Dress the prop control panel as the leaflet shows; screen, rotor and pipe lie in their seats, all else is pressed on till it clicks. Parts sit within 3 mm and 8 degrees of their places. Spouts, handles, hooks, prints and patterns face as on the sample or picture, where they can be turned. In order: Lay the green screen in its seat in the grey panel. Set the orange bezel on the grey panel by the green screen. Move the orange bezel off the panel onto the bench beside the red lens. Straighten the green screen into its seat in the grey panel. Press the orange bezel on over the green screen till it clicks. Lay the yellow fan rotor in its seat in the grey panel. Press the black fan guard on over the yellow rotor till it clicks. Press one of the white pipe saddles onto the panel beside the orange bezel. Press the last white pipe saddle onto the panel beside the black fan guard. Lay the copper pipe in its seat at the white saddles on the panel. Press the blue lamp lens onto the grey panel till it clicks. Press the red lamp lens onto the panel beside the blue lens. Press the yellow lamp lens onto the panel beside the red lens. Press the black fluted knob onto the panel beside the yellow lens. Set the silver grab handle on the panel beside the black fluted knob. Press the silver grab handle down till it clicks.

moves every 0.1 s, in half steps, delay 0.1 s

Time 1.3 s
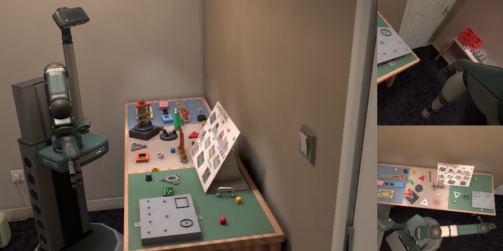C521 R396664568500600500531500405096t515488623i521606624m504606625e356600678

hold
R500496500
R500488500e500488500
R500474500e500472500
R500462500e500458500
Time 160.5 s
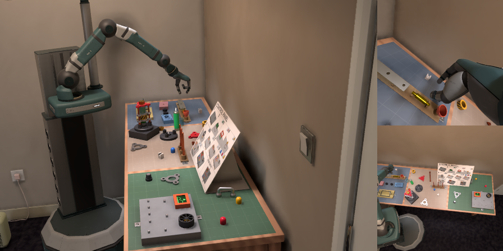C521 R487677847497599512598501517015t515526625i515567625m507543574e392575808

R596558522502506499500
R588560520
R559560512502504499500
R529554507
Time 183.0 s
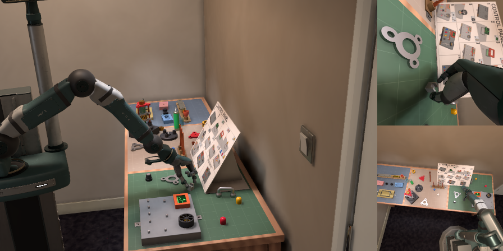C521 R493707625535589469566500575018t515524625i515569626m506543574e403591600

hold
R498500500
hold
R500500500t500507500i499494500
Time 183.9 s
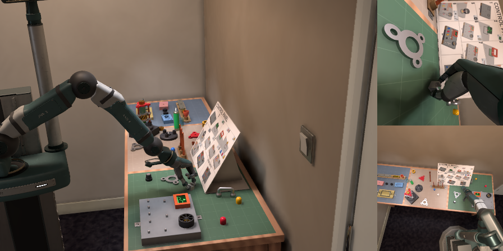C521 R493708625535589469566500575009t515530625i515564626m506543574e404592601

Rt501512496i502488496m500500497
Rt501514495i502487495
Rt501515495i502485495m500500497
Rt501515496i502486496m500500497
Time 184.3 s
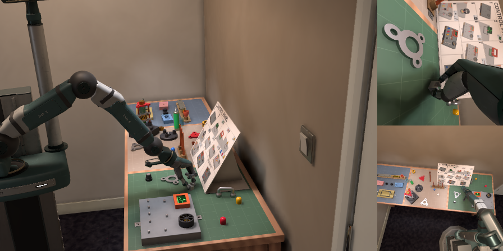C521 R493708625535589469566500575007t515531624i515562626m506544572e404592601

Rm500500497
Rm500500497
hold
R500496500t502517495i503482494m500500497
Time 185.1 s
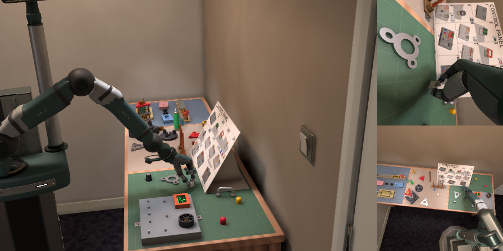C521 R493703624535588469566500575006t515532624i515562626m507544565e403590600

R505414479500504500500
R510422467502508500500
R511438466502508500500
R508460469500506500500
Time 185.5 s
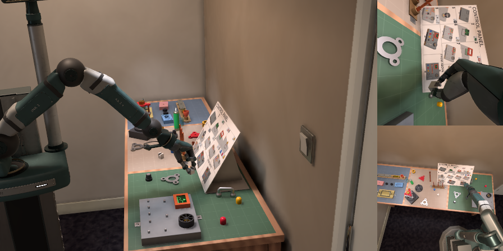C521 R494686620535589469569499572006t515532624i516562626m507545563e396580597

R505478481500504500500
hold
hold
hold
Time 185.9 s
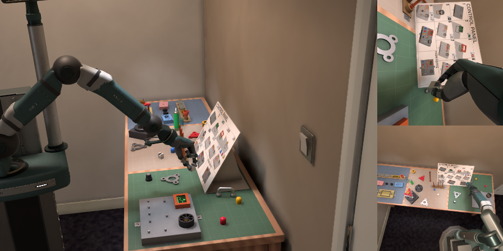C521 R495682617534589468571499571006t515532624i516562626m507545563e394577595

hold
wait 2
B497500497
B490500491
B479500480
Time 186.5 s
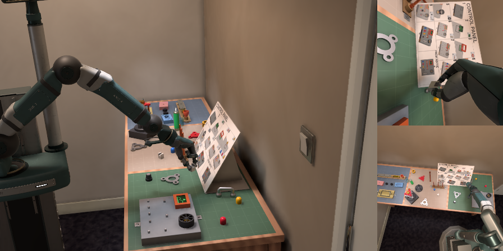C521 R495683616533589468571499570006t515532624i516562626m507545563e394577595

R498500500 B467501470
B456502460
B448502452
B440503446
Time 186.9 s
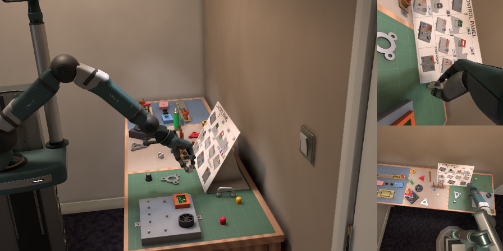C521 R492683614530589465577499563006t515532624i516562626m507545563e391577601

R500498500 B435503441
B431504436
R500500500 B430504435
B429504434
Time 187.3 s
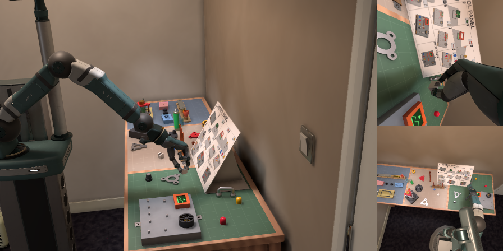C521 R486682611524589460587499549006t515532624i516562626m507545563e384577615

B432504437
B437504440
B443503447
B451502456
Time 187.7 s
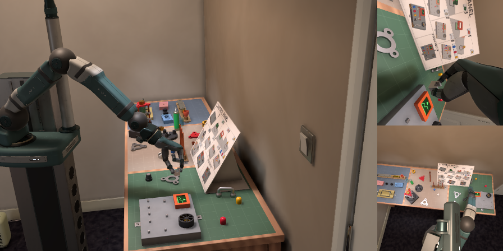C521 R480683609516588456595499532006t515532624i516562626m507545563e380577632

R500500500 B460502465
R500500500 B471501473
Rt505533485 B483501484
R502500500
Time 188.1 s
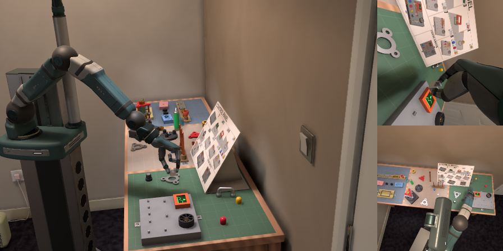C521 R476683609512589455597499523006t515532624i516562626m507545563e379577642

hold
hold
hold
hold
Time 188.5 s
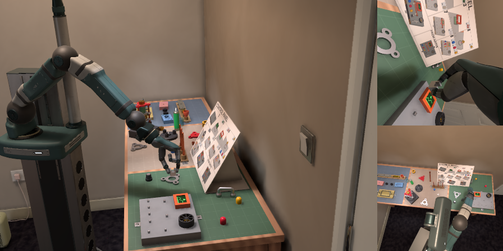C521 R476683609512589455597499523006t515532624i516562626m507545563e379577643

R490500475500506500500 B500500500
R478504447500512498500
R466508422501516496500
R459514416500518498500
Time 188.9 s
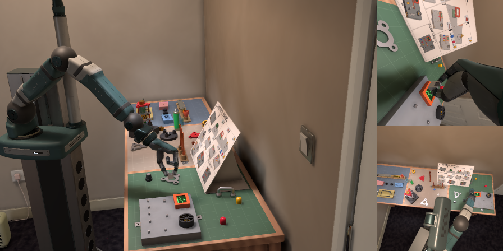C521 R474683602510589455598498518006t515532624i516562626m507545563e378577641

R467528434500514498500
R480540462500508500500
R493532486
hold
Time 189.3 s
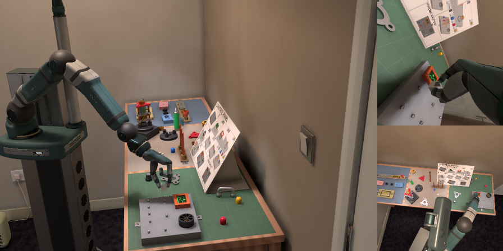C521 R468689591507589455599497510006t515532624i516562626m507545563e378580636

hold
R498498500
hold
hold
R500500500
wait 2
R500518498498498500500
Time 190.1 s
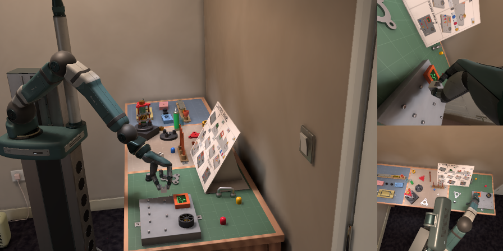C521 R468690591507589455599497510006t515532624i516562626m507545563e379581635

R501538496496496501500
R499544496496496501500
R500536498
R498530500
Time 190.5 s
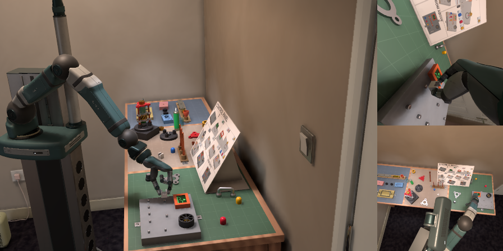C521 R468696590508588453599498512006t515532624i516562626m507545563e381584634

R500526500
R500516500
R500506500
hold
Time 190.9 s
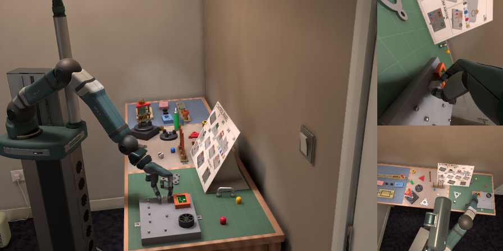C521 R468701590508588452599497512006t515532624i516562626m507545563e383587633

hold
R500514500
R500524500
R500534500
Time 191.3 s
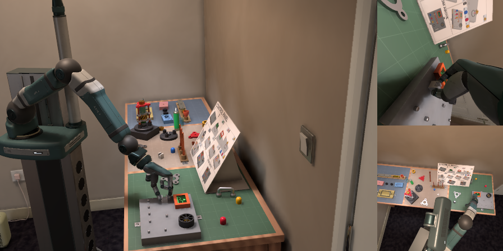C521 R468701590508588452599497512006t515532624i516562626m507545563e383588633

R500540500
R500540498
hold
hold
